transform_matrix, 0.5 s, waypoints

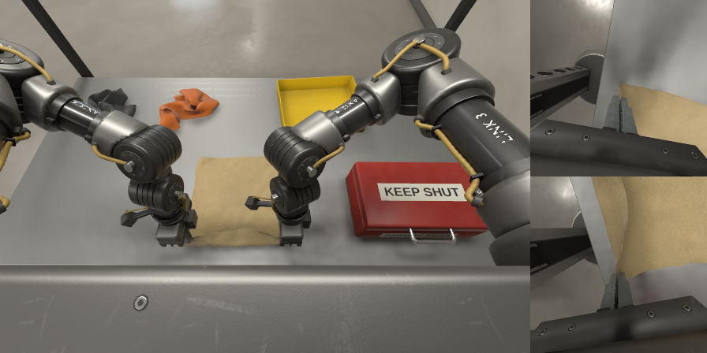R 278 -54 64, -17 0 -99, 99 1 -17, 2. L 277 201 64, -17 0 -99, 99 1 -17, 2. Base. Head 0 61. Camera 116 0 674, 48 0 -87, 0 -100 0
right matrix: -0.010 0.986 -0.167 0.278 1.000 0.011 0.002 -0.054 0.004 -0.167 -0.986 0.064; gripper: 0.002
left matrix: -0.008 0.986 -0.169 0.277 1.000 0.008 0.000 0.201 0.001 -0.169 -0.986 0.064; gripper: 0.002
base: 0.000 0.000 0.000
head: 0.001 1.065

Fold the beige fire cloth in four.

right matrix: -0.011 0.985 -0.171 0.262 1.000 0.011 0.002 -0.054 0.004 -0.171 -0.985 0.032; gripper: 0.000
left matrix: -0.007 0.985 -0.172 0.261 1.000 0.007 -0.001 0.200 0.001 -0.172 -0.985 0.032; gripper: 0.000
